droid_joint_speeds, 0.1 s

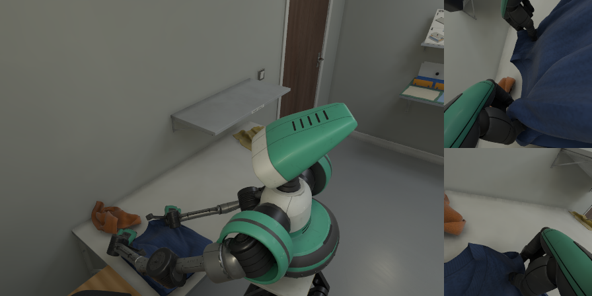R joints 39 -3 -48 53 -28 -79 107, 600 -81 66, 33 -7 -94, 53 -81 25, 0, tips 13 33 124, 17 48 124, 7 45 63, -10 43 56, -22 42 51. L joints 59 19 -69 34 114 -40 -93, 647 125 67, 34 -6 -94, -29 94 -16, 0, tips 19 -41 123, 16 -59 125, 7 -45 63, -10 -43 56, -22 -42 51. Torso joints 379. Base. Camera -208 729 1170, 44 -73 -53, -86 -50 -2

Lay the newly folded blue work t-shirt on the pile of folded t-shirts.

[0.11, 0.09, -0.25, -0.03, 0.26, -0.03, 0.11, 1.00, -0.015, -0.145, 0.050, -0.035, 0.180, 0.080, 0.000, -0.005, 0.036, 0.001, -0.006, 0.021, -0.002, -0.007, 0.022, 0.00, -0.02, 0.02, -0.06, 0.02, -0.02, -0.05, 1.00, -0.013, 0.156, 0.056, -0.020, -0.145, 0.055, 0.001, 0.005, 0.027, 0.003, 0.005, 0.028, 0.000, 0.009, 0.022, 0.006, 0.000, 0.000, 0.00]
